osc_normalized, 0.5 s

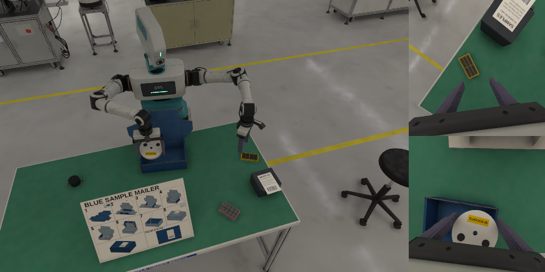R 532 -58 124, 2 0 -100, 2 -100 0, 117. L 535 443 118, 0 -1 -100, 82 -57 0, 75. Base. Camera 1448 127 1182, -69 8 -72, 12 99 -1

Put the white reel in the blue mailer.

[-0.034, 0.166, -0.510, 0.001, 0.022, -0.022, -0.66, 0.008, 0.272, -0.026, 0.005, -0.008, 0.450, -0.22, 0.000, 0.000, 0.000]
